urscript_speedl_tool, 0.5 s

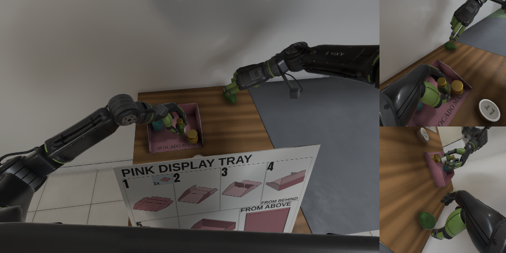R 191 471 498, -16 85 50, -95 1 -32, 76, tips 15 1 124, 24 92 125, 7 92 125, -10 40 66, -21 39 60. L -34 501 337, 44 88 -17, -36 -1 -93, 26, tips 15 -26 124, 24 -66 125, 6 -68 125, -10 -43 56, -22 -42 51. Base. Head 2 56. Camera 574, 0 83 56, 100 0 0

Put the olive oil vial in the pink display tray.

speedl(in_tool([0.000, 0.000, 0.000, 0.00, 0.00, 0.00]), a=5) # right
rq_move(54) # right
set_thumb([0.000, 0.000, 0.000]) # right
set_index([0.000, 0.000, 0.000]) # right
set_middle([0.000, 0.000, 0.000]) # right
set_ring([0.000, 0.000, 0.000]) # right
set_little([0.000, 0.000, 0.000]) # right
speedl(in_tool([-0.033, -0.001, 0.063, 0.00, 0.00, -0.01]), a=5) # left
rq_move(224) # left
set_thumb([-0.001, 0.020, 0.006]) # left
set_index([0.001, -0.009, 0.002]) # left
set_middle([0.001, -0.010, 0.003]) # left
set_ring([0.000, 0.000, 0.000]) # left
set_little([0.000, 0.000, 0.000]) # left
set_base([0.000, 0.000, 0.000])
set_head([0.00, 0.00])
